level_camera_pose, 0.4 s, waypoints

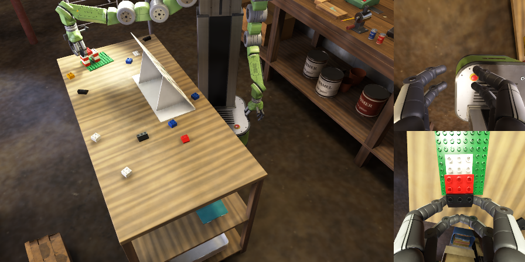R -688 974 1534, -1 100 0, 67 0 -75, 41, tips 19 -27 146, 18 30 147, -18 5 140, -18 -5 140. L 347 1422 1445, 0 100 0, -100 0 -5, 49, tips 18 33 146, 18 -33 146, -18 -33 146, -18 33 146. Base. Camera 1865, -1 73 68, 100 2 0
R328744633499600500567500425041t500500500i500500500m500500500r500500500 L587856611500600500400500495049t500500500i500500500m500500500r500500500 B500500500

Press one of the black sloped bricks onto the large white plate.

R328748634499600500567500425026t499533486i499454478m500480488r500519488 L587856611500600500400500495050i500499500m500499500r500501500
